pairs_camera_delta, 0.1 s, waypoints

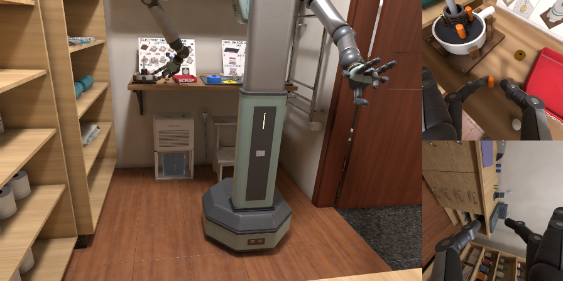R 495 -147 900, -14 62 -77, 14 -76 -63, 44, tips 0 -31 145, 23 102 129, 0 30 147, -23 102 129. L -289 -421 1889, -52 46 71, 70 -24 67, 26, tips 0 23 145, 23 -102 129, 0 -21 146, -23 -100 132. Base. Camera 1220, 4 -93 -37

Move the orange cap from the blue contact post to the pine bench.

R: position x=+0 y=-1 z=+0 rotation rx=+0.5 ry=+0.0 rz=-0.1 grip=+1 thumb thumb_x=+0 thumb_y=-1 thumb_z=+0 index index_x=+0 index_y=+0 index_z=+0 middle middle_x=+0 middle_y=+0 middle_z=-1 ring ring_x=+0 ring_y=-1 ring_z=+1 | L: position x=+0 y=+0 z=+1 rotation rx=-2.8 ry=+0.4 rz=-1.3 grip=-5 thumb thumb_x=+0 thumb_y=-3 thumb_z=-1 index index_x=+0 index_y=-1 index_z=+0 middle middle_x=+0 middle_y=+5 middle_z=-1 ring ring_x=+0 ring_y=-3 ring_z=-2 | base forward=+0 left=-1 turn_left=+0.0
